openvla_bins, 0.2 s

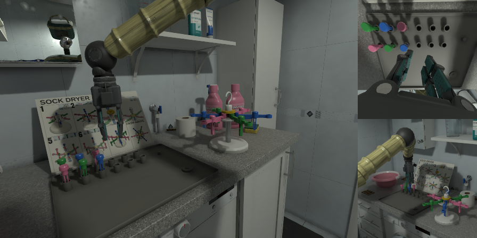R -214 42 563, 6 97 22, 93 -13 34, 32. Base. Camera 307, -5 -97 -22

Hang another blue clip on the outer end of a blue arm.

104 143 125 128 114 124 73 128 128 128
